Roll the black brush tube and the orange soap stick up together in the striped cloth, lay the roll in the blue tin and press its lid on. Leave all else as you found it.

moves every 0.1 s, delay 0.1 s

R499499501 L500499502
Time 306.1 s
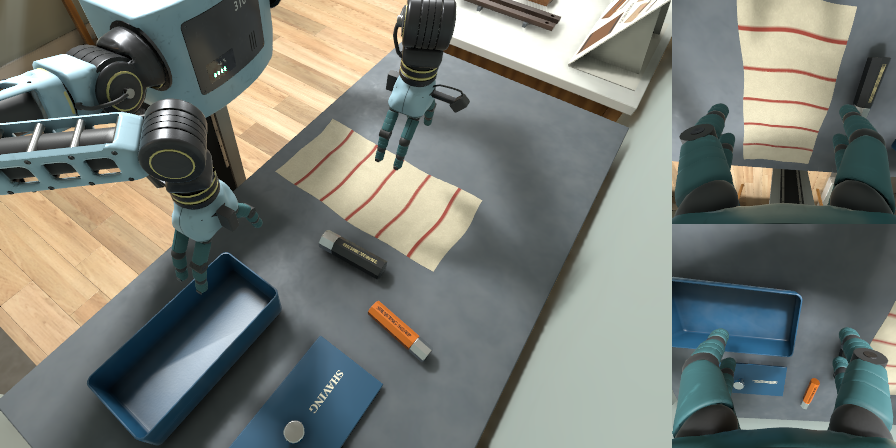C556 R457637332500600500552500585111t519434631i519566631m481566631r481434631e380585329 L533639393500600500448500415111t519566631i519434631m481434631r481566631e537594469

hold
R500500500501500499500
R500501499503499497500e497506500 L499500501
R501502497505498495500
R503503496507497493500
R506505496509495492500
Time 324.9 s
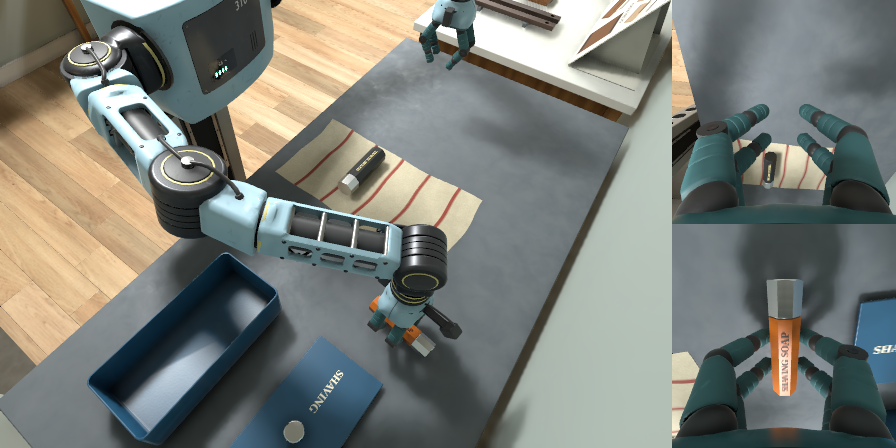C556 R528670316501600499430500429024t519481631i519521631m481521631r481480631e453604334 L561639458500600500585500448030t519523631i519477631m481478631r481524631e529598526

R498474540501520500500e497481499
R499487555501528500500e499486501
R498495569501533501500
R498498578501534501500
R498499582501535500500
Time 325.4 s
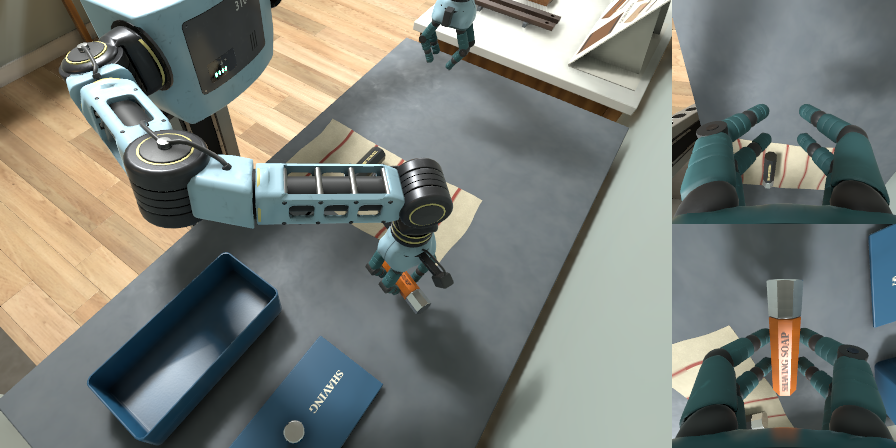C556 R528659335501600499412500452024t519481631i519521631m481521631r481480631e451597333 L561639458500600500585500448030t519523631i519477631m481478631r481524631e529598526

R499499583501535500500
R498500583501536500500
R498500582501536500500
R498500580501535500500e526493530
R498501569502534500500 L498499500
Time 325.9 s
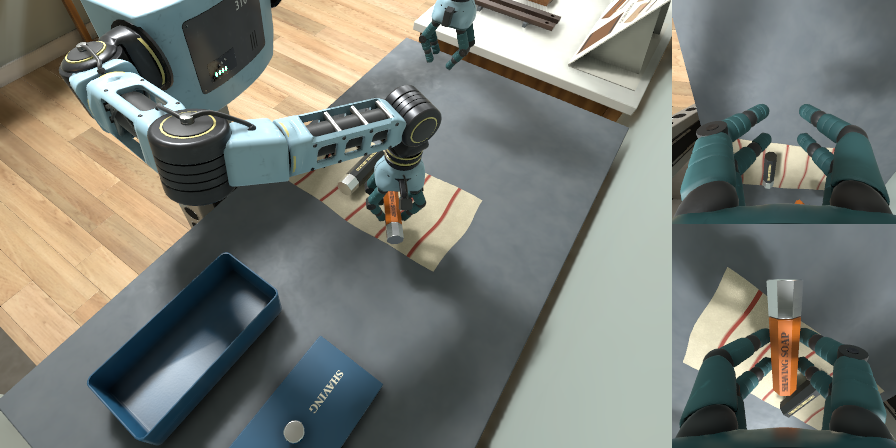C556 R528659370501600499400501504024t519481631i519521631m481521631r481480631e458594340 L561639458500600500585500448030t519523631i519477631m481478631r481524631e529598526

R498504555502531500500
R499510540501525500500
R499517531501519500500
R498524521501515500500
R498529515501514500500
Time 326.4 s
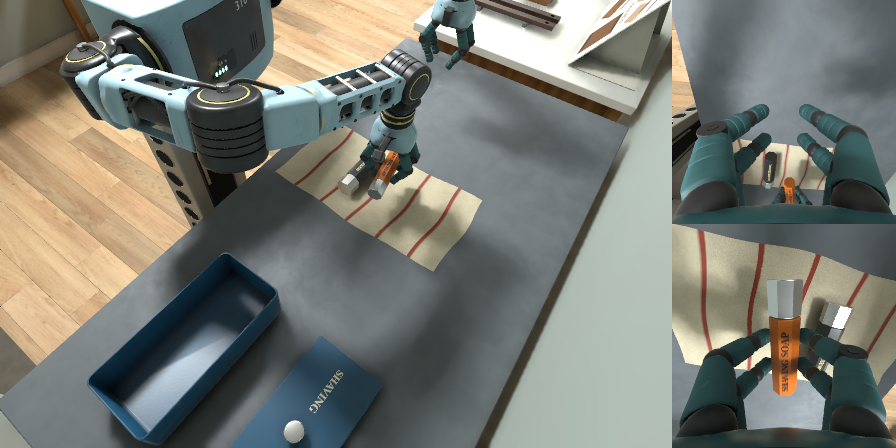C556 R528662394500600499411500546024t519481631i519521631m481521631r481480631e466593350 L561639458500600500585500448030t519523631i519477631m481478631r481524631e529599526

R498530508501513500500
R499528503500511500500
R499521500500507499500
R499514500t500511496i500482493m500482493r500516494
Rt500504499i500494498m500494498r500506498
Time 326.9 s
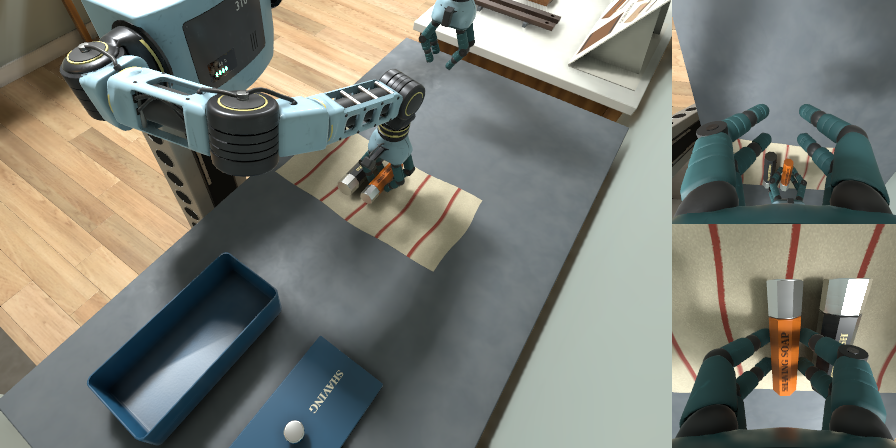C556 R528674398500600500421500561024t519481631i519521631m481521631r481480631e469599353 L561639458500600500585500448030t519523631i519477631m481478631r481524631e529599526

R498502500500500500500t500499500i500501500m500501500r500499500
Rt500497500i500503500m500503500r500497500
Rt500495500i500505500m500505500r500495500
Ri500504500
hold
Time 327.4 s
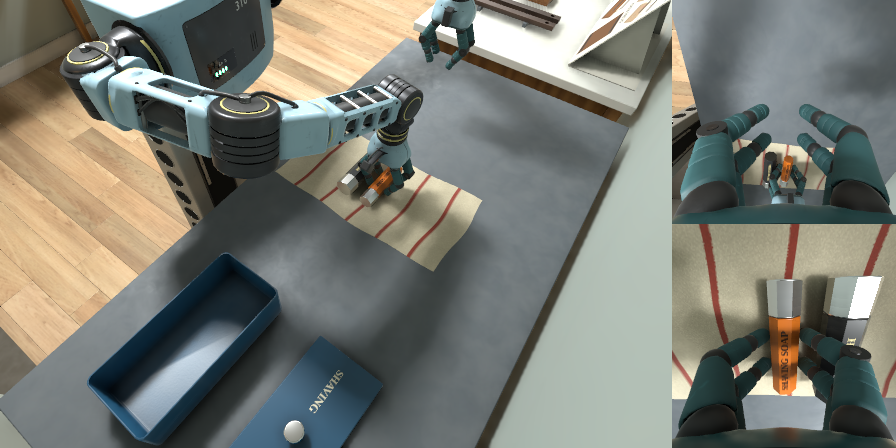C556 R528676398500600500421500562030t519477631i519524631m481524631r481477631e469599353 L561639458500600500585500448030t519523631i519477631m481478631r481524631e529599526

Rm500501500
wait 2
R499491499
R499481499t500501500i500499500m500499500r500501500
R498470499t500501500
R498465500t500500501r500500501
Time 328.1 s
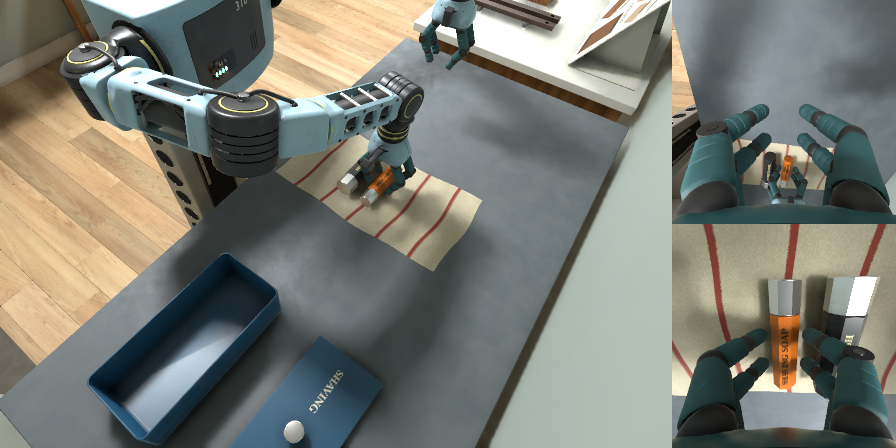C556 R528675398500600500421500562035t519475631i519527631m481526631r481474631e469598353 L561639458500600500585500448030t519523631i519477631m481478631r481524631e529599526

R498463500t500503499i500494499m500494499r500505499
R498465500t500501500i500497500m500497500r500502500
R499470500t500505499i500494499m500494499r500506499
R499478500t500500501i500500501m500500501r500500501
R499487500t500499500i500501500m500501500
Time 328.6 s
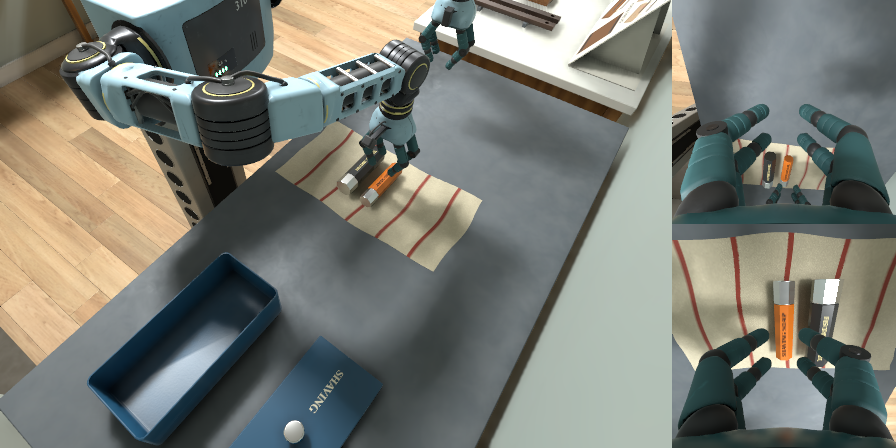C556 R528659398500600500421500562028t519478631i519522631m481522631r481478631e467591352 L561639458500600500585500448030t519523631i519477631m481478631r481524631e529599526

hold
Rt500499500i500501500m500501500r500499500
hold
hold
B501504497
B503515489
